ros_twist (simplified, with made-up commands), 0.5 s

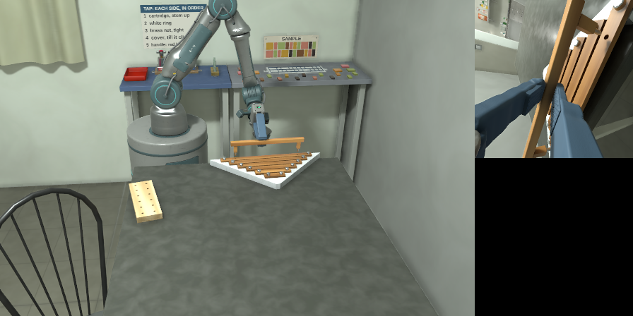R 391 235 839, 83 -31 -47, -44 16 -88, 16. Base. Camera 1700 -596 1584, -78 43 -46, 48 88 0

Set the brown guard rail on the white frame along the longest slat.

twist: {linear: {x: -0.002, y: 0.000, z: -0.023}, angular: {x: -0.01, y: 0.01, z: 0.00}}
gripper: {position: 0.000}
cmd_vel: {linear: {x: 0.000, y: 0.000}, angular: {z: 0.000}}
